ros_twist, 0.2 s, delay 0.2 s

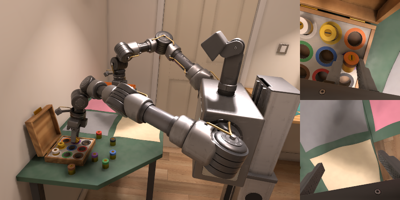R 570 -304 150, 0 0 -100, 0 -100 0, 110. L 687 -4 48, 17 2 -98, 13 -99 0, 28. Base. Camera 204 772 642, 15 -90 -40, -98 -19 7

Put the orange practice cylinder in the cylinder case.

right_twist: {linear: {x: 0.000, y: 0.000, z: 0.000}, angular: {x: 0.00, y: 0.00, z: 0.00}}
right_gripper: {position: 0.110}
left_twist: {linear: {x: 0.012, y: 0.001, z: 0.021}, angular: {x: 0.06, y: -0.48, z: 0.00}}
left_gripper: {position: 0.000}
cmd_vel: {linear: {x: 0.000, y: 0.000}, angular: {z: 0.00}}
